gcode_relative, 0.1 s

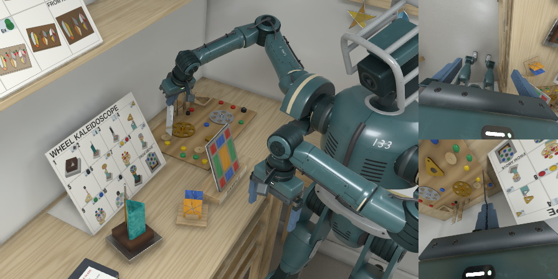R 207 -651 262, -3 -42 -91, 100 -6 -1, 1. L 415 -31 341, 0 0 -100, 0 -100 0, 110. Base. Camera 1119 415 1145, -58 -55 -60, -72 69 6

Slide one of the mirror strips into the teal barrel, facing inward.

T1 G91 G1 X23.0 Y15.9 Z3.2 A-0.2 B0.1 C7.3 S0.0
